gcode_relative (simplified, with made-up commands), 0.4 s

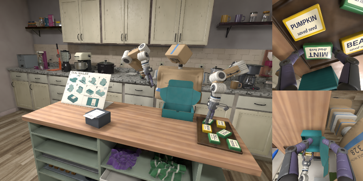R 334 -196 206, 0 34 -94, -100 0 0, 25, tips 0 -21 146, 0 21 146. L 429 230 22, -3 -7 -100, 91 -40 0, 77, tips 0 48 146, 0 -45 147. Base. Camera 1430 27 468, -92 -29 -27, -31 95 3

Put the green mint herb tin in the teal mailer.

T1 G91 G1 X0.0 Y0.0 Z0.0 A0.0 B0.0 C0.0 S25.8
T2 G91 G1 X-0.1 Y-0.6 Z9.2 A0.0 B0.0 C0.0 S57.8
T2 M100 (thumb) 0.0 -20.8 -4.1
T2 M100 (index) 0.0 28.3 -8.0
